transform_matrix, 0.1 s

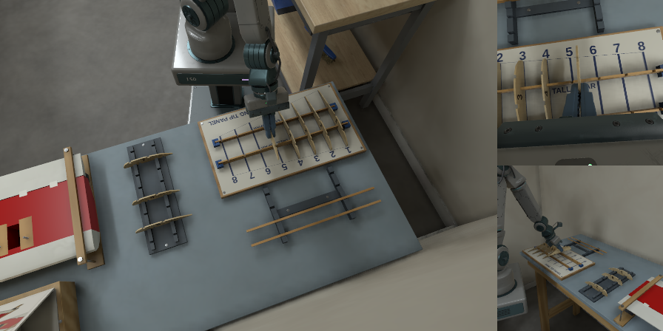R 425 199 74, 52 15 -84, 29 -96 1, 2. Base. Camera 838 153 853, -37 -2 -93, -2 100 -1
matrix: 0.807 0.289 0.515 0.425 0.248 -0.957 0.148 0.199 0.536 0.009 -0.844 0.074; gripper: 0.002
base: 0.000 0.000 0.000

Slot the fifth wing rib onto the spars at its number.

matrix: 0.798 0.331 0.504 0.421 0.279 -0.944 0.178 0.211 0.534 -0.002 -0.845 0.062; gripper: 0.000
